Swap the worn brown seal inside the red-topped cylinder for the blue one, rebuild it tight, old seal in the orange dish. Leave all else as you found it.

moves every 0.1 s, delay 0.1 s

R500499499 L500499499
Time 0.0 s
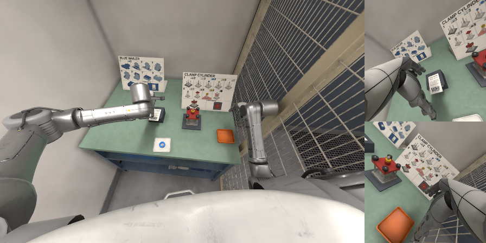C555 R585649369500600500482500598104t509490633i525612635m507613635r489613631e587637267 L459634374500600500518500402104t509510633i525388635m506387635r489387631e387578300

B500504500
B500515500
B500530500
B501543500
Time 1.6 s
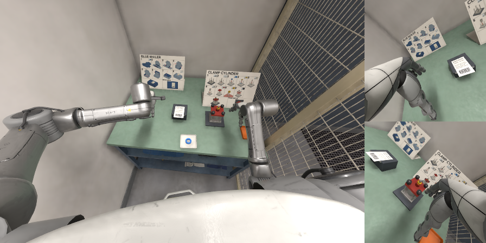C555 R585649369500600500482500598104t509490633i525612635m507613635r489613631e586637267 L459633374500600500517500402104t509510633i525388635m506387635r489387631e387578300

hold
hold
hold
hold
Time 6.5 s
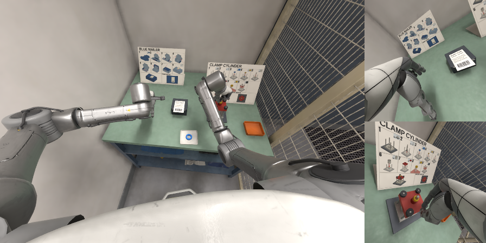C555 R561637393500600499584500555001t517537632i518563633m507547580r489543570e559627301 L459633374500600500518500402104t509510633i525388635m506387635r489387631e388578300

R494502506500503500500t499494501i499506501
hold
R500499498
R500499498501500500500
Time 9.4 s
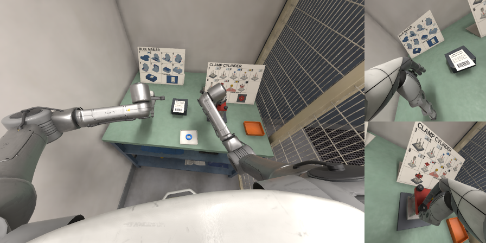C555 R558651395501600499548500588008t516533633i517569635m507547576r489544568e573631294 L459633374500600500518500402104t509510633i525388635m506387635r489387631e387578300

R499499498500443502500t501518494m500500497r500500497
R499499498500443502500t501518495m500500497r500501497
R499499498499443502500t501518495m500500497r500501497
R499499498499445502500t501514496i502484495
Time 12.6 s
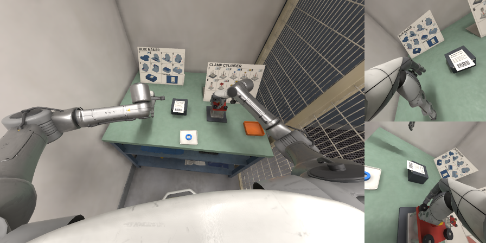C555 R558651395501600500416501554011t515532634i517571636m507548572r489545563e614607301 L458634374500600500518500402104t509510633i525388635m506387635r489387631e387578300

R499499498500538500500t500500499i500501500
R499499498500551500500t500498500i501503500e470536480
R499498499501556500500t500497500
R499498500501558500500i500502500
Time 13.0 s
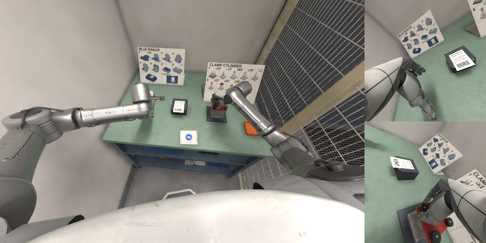C555 R558651394500600499450501587013t515531634i517573636m507548572r489545563e609616295 L458633374500600500518500402104t509510633i525388635m506387635r489387631e387578300

R498498501501558499500i499500500r500499501
R499499500500558498500t500501501i498499500m499499508r500499508
R499498500500558498500t501504501i499495500r500499508
R498498499500556498500i500495500
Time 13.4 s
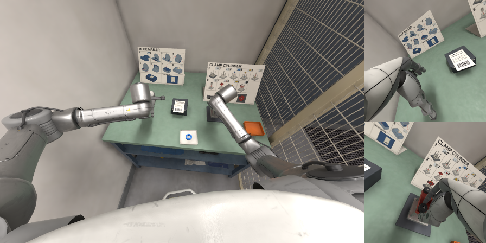C555 R559651395498600499531501595015t515529634i517574636m507547574r489544566e586628293 L459633374500600500518500402104t509510633i525388635m506387635r489387631e387578300

R498498499500546497500t500504500i500494500e453493523
R499498499500531497500t500505499i500495499
R500498499500507498500t501512496i502487496m500501498r500500498
R500498499500483499500t502520493i503480493m500500496r500500497
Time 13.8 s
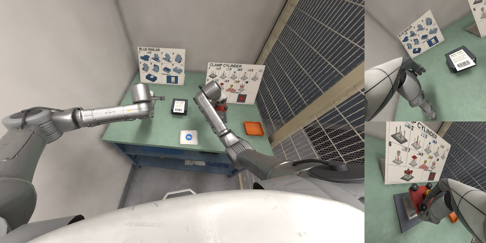C555 R559651394499600500582501557010t516533635i516571636m506546580r489543571e567627300 L459634374500600500518500402104t509510633i525388635m506387635r489387631e388578300

R501498499500463499500t502520493i503479493r500500497
R501498499500450500500t502521493i503479493m500500497r500500497e551501483
R500498499501444501500t502521493m500500497r500500497
R500498499501442501500t502521493i504479493m500500497r500500497
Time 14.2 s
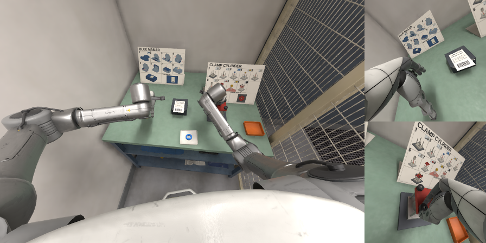C555 R558652395501600499549501587008t516534634i516570635m507547576r489543567e579629295 L459633374500600500518500402104t509510633i525388635m506387635r489387631e388578300

R500498499500443501500t502521493m500500497r500501497
R499498499500443501500t502521493m500500497r500501497
R499498499500442502500t502521493m500500497r500501497
R499498499499445502500t501516495i502484495
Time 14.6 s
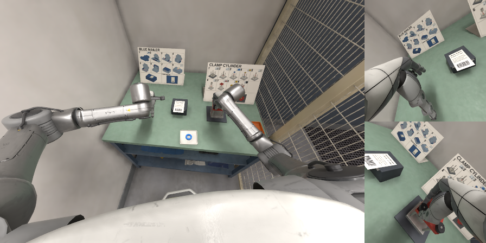C555 R558652395502600500468501595008t516534634i517570635m507547572r489544563e603621294 L458633374500600500518500402104t509510633i525388635m506387635r489387631e387578300

R499498499499455503500t500506499i500495499m500500501r500500501
R499497499500467503500t500500499i500501500m500500502
R498497498500482502500t500500499
R499498499t500500499i500501500
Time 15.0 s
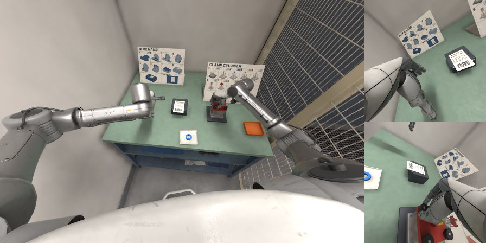C555 R558651395500600500416500555010t516533634i517571636m507547571r489545563e615606302 L458634374500600500518500402104t509510633i525388635m506387635r489387631e387578300

Ri500501500
R499498499500500500500t500499500i500503500
R499498499500502500500t499497500i500503500
R499499499500512500500i500502500
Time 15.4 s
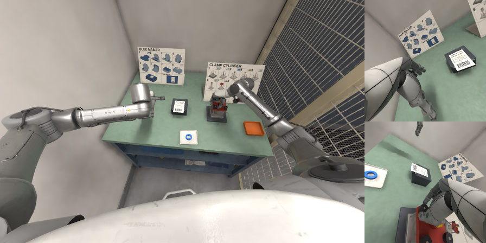C555 R558651395500600500413500550012t515531634i517573636m507547572r489545563e615605303 L459633374500600500518500402104t509510633i525388635m506387635r489387631e387578300

R499499499500524500500m500500501r500500501
R499499498500538499500t500498500i500499500m500500504r500499504e485528481
R499499498500550499500m500500506r500499506
R499499499501556500500i499500500m500500502r500499505
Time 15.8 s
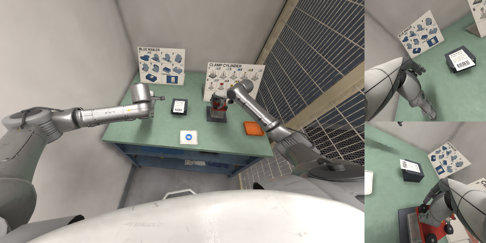C555 R558651395500600499434501575016t515528634i517575636m507547573r489544565e613611298 L459633374500600500518500402104t509510633i525388635m506387635r489387631e387578300

R499498500501557499500i499500500m500500502r500500503
R499499500501558498500m500500502r500500502
R499499500501558498500t500501501i500498500m500500504
R498498499501558498500t501504501i500494500
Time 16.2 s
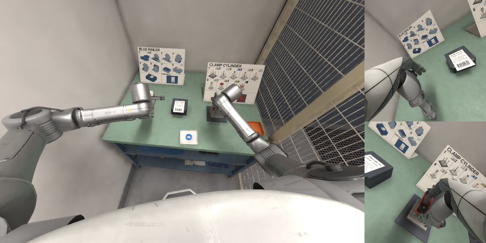C555 R559651395498600499511501599017t515527634i516574636m507547577r489543570e594625293 L459633374500600500518500402104t509510633i525388635m506387635r489387631e387578300

R499498499500556498500
R499498499500546498500t501506500i500494500
R499499499500531498500t500504499i500495499
R499499498499506498500t501510497i502489496m500500497r500500498
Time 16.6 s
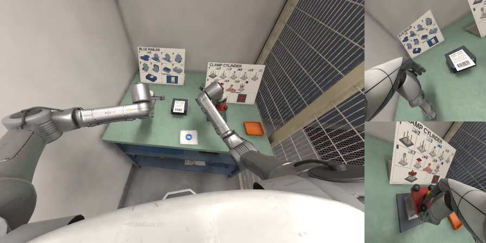C555 R559651395498600500577501564011t515531635i516571636m507547580r489543571e570628299 L459633374500600500518500402104t509510633i525388635m506387635r489387631e388578300

R500499498499483498500t501515495i503483494r500500497e518500496
R501499498500463499500t501514495i503482494m500500496r500500497
R501498498500449500500t501514496m500500497r500500497
R500498498500443500500t500514496m500500497r500500497e558494484
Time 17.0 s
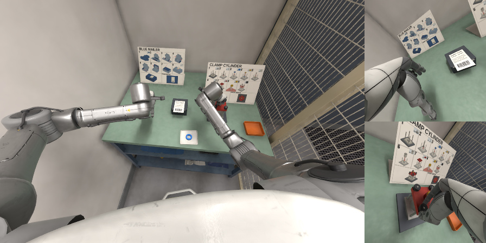C555 R558651394500600500566500576009t516533634i517570635m507547577r489543568e575628297 L459633373500600500518500402104t509510633i525388635m506387635r489387631e388578300

R500498498500442501500t500514496m500500497r500500497
R500498498500442502500t500514496m500500497r500501497
R499499498500442502500t501514496m500500497r500501497
R499499498500443502500t501514496m500500497r500501497
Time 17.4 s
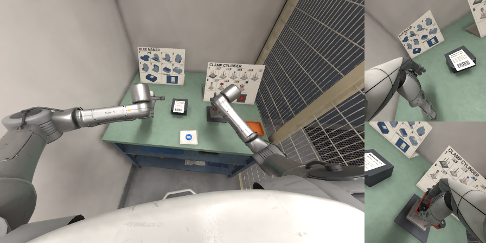C555 R558651395501600499488501599009t516533634i517570635m507547573r489544564e599623293 L459633374500600500517500402104t509510633i525388635m506387635r489387631e387578300

R500498498500445502500t501510497i502487496
R500498498500455502500t500504499i501496499m500500501r500500501
R499498498500468502500t500500499i500501500m500500502
R499498498500493501500t500499500
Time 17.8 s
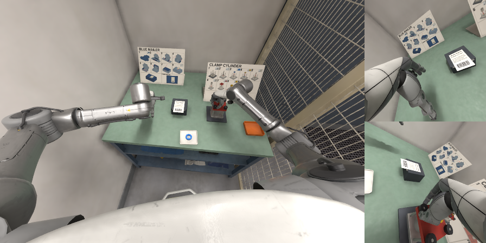C555 R558651395501600500423501564009t516533634i517570635m507547571r489545562e615607301 L458634374500600500518500402104t509510633i525388635m506387635r489387631e387578300

R499498499500517501500i500501500
R499499498500538501500i500501500e485527483
R499499499500551500500t500498500i500503500
R499499499500556500500i500502500
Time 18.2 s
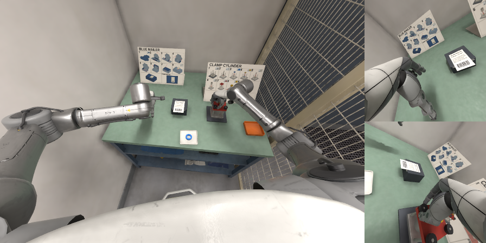C555 R558651395500600499434500575012t515531634i517572635m507547572r489545563e614610298 L459633374500600500518500402104t509510633i525388635m506387635r489387631e387578300

R499498500501557499500i500501500
R499499500501558498500t500498500m500500503r500499503
R498498500501558498500t500501501i500498500m499500508r500499508
R498498500500558498500t501504501i500495500
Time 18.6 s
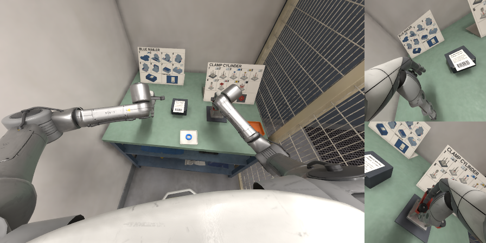C555 R559651395498600499521501598015t515529634i517574636m507547574r489544565e589627294 L459633374500600500518500402104t509510633i525388635m506387635r489387631e387578300

R499499499500555498500i500495500
R499498499500546498500t501504500i500494500
R499498499500531498500t500506498i500494498
R499499499500507498500t501512496i501488496m500500497r500500497
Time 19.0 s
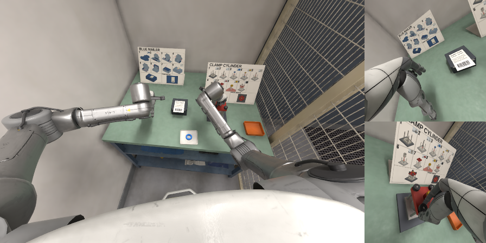C555 R559651395498600500577501564011t515532635i517571636m506547580r489544571e572627299 L459633374500600500518500402104t509510633i525388635m506387635r489387631e388578300

R500499498500483498500t501517494i502483494e517501496
R501498498500462499500t501516495m500500496r500500497
R501498499500450500500t501516495i503483494m500500497r500500497
R500498499500444500500t501516496m500500497r500500497e558492485
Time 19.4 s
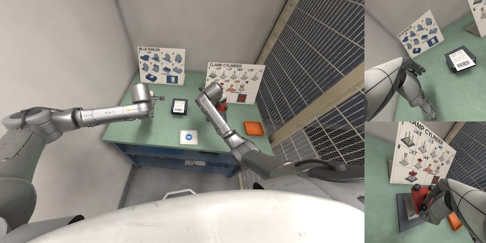C555 R558651394500600500565500576008t516534634i516570635m506547577r489544568e576628297 L459633373500600500518500402104t509510633i525388635m506387635r489387631e388577300

R500498499500443501500t501516496i503483495m500500497r500500497
R500498498500442501500t501516495m500500497r500501497
R499498498500442502500t501516495m500500497r500501497
R499498499500442502500t501515495m500500497r500501497
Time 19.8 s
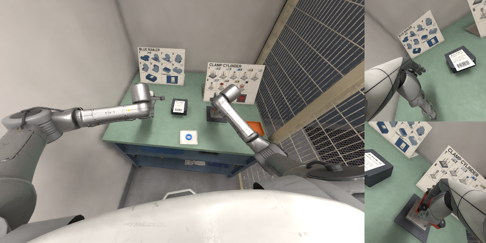C555 R558651395502600499488501599008t516534634i517570635m507547573r489544564e600622294 L459633374500600500517500402104t509510633i525388635m506387635r489387631e387578300

R499498499499445502500t500511496i502487496
R499498499500455502500t500504499i500496499m500500501r500500501
R499498499500469502500t500501500i500501500m500500502
R499497498500494502500t500501500i500502500
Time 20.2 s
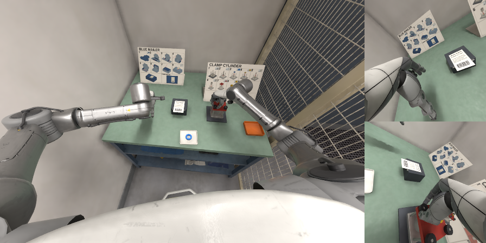C555 R558651395501600501419501559010t516533634i516570635m507547571r489545562e616604303 L458634374500600500518500402104t509510633i525388635m506387635r489387631e387578300

R500498499499518501500t500501500
R499499499500538501500t500500499i500501500e485528483
R499498499500550500500t500498499i500503500
R498498499501556500500t499497500i500504500
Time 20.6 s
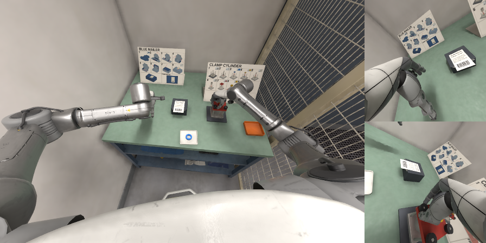C555 R558651394500600499442501581012t515532634i516573635m507547572r489545563e612613296 L458633374500600500518500402104t509510633i525388635m506387635r489387631e387578300

R498498500501557499500t500498500
R499500500501558499500t500497500i500500501m500500502r500499504
R499499500501558498500t500501500i500498500m500500508r500499509
R499499500500558498500t501503501i500495500
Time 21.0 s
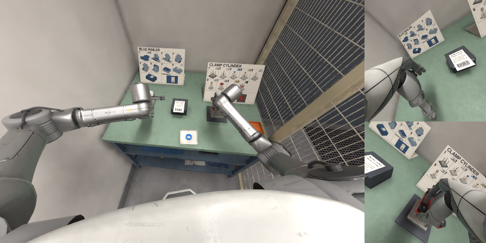C555 R558651395498600499510501599016t515529634i516576636m507547572r489544564e597624294 L459633374500600500518500402104t509510633i525388635m506387635r489387631e387578300

R499498499500556498500i500493500m500500505r500500504
R499498499500546498500t501504500i500494500
R498498499500532498500t500502499i500498499
R499498499499507498500t501508498i501492497m500500499r500500498
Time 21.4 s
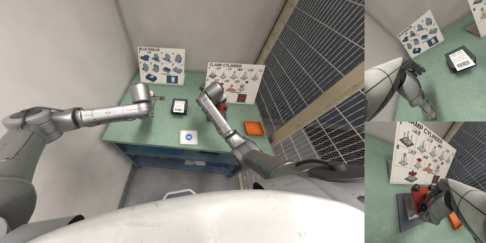C555 R559651395498600500577501564011t515531635i516571636m507547580r489544572e573627300 L459633374500600500518500402104t509510633i525388635m506387635r489387631e388578300

R500498499499483498500t501514496i502485495m500500496r500500497e518500496
R501499498500462499500t501516495i502482494r500500497
R501498498500449500500t501516495i502483495m500500497r500500497
R501498498500444500500t501515495m500500497r500500497e558492484
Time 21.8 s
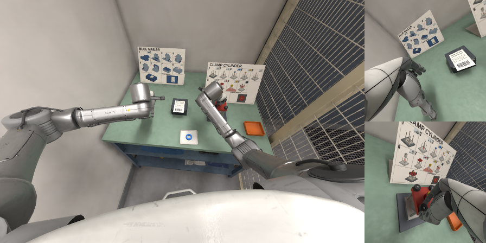C555 R558651394500600499565500576009t516534634i516570635m507547577r489544569e578627298 L459633373500600500518500402104t509510633i525388635m506387635r489387631e388577300

R500498499500443501500t501515495i503483495m500500497r500500497
R500499499500443502500t501515496m500500497r500500497
R500499498500443502500t501515496m500500497r500501497
R500498498500443502500t501515495m500500497r500501497
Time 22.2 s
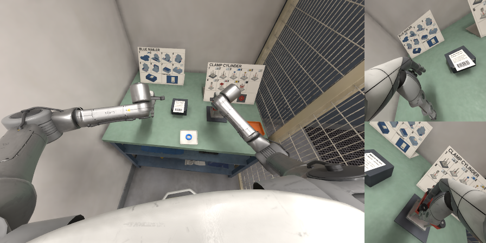C555 R558651395501600499488501599009t516534634i516570635m507547573r489544565e601621294 L459633374500600500518500402104t509510633i525388635m506387635r489387631e387578300

R500499499500445502500t501511497i502487497
R500498499500455502500t500504499i500496499m500500501r500499501
R500498499500467502500t500501500i500501500m500500502r500499502
R499498499500482502500t500499500i500501500
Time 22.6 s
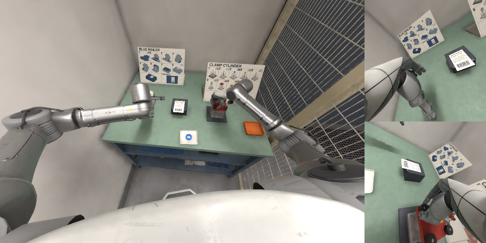C555 R558651395501600500423501563009t516533634i517570635m507547571r489544562e617605301 L458633374500600500518500402104t509510633i525388635m506387635r489387631e387578300

R499498500i500501500
Ri500501500
Rt500499500i500503500
Rt500498500i500501500
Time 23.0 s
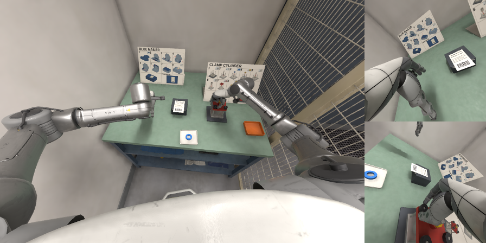C555 R558651395500600500414500550012t515531634i516572635m507547572r489544564e618602304 L459633374500600500518500402104t509510633i525388635m506387635r489387631e387578300

hold
hold
R498499499t500499500m500500502r500500503
Rt500498500m500501504r500500505
Ri500501500r500500505
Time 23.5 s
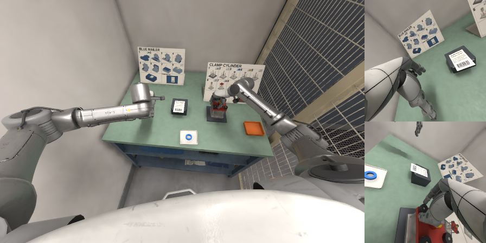C555 R558651395500600500414500550015t515529634i517573635m507547573r489544565e617602304 L459633374500600500518500402104t509510633i525388635m506387635r489387631e387578300

Rm500500502
Rm500500502r500500502
R499499498500506500500m499500502
R499499498500517500500m499500502r500500501
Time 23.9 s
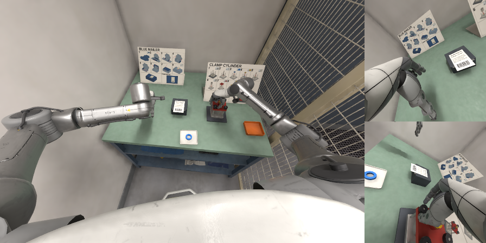C555 R558651395500600500414500550017t515528634i517574636m507548577r489544570e617602304 L459633374500600500518500402104t509510633i525388635m506387635r489387631e387578300

R499499498500531499500m500500502
R499499498500545499500m500500502e480533481
R499498499500553500500
R499499499501557500500
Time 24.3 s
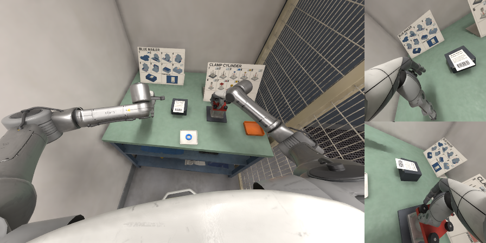C555 R558651395500600499442501581017t515528634i517575636m507547579r489544571e614610298 L458633374500600500518500402104t509510633i525388635m506387635r489387631e387578300

R499499500501558498500m500500501
R498499500501558498500
R498498500500557498500t500503500i499496500
R499499499500557498500t501504500i500495500
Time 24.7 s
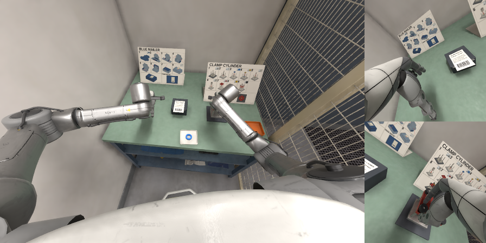C555 R558651395498600500522501598017t515528634i517575636m507547580r489544571e594625295 L459633374500600500518500402104t509510633i525388635m506387635r489387631e387578300

R499499499500551498500t501504500i500494500
R499499498500540498500t501503500i500499499e458494522
R499499498t501503500i500499499
R500499498499495498500t500504499i501492498m500500499
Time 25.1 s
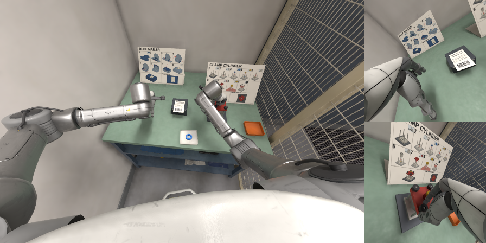C555 R558651395498600501580501559011t516532634i516572636m507547580r489544571e572626301 L459633374500600500518500402104t509510633i525388635m506387635r489387631e388578300

R501499498499472499500t501509497i502485496m500500496r500500497
R501499498500455499500t501514495i503480494
R500499498500445500500t501514496m500500497r500500497e557495483
R500498498500443501500t501514496m500500497r500500497
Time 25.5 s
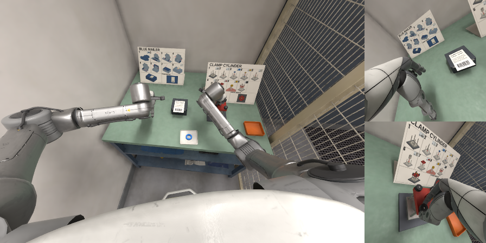C555 R558651395500600500558500582009t516534633i517570635m507548577r489544568e581627297 L459633373500600500518500402104t509510633i525388635m506387635r489387631e388578300

R500498498500442501500t501514496i502483495m500500497r500500497
R499499498500442501500t501514496m500500497r500500497
R499499498500442502500t501514496m500500497r500501497
R499499498499443502500t501515495m500500497r500501497
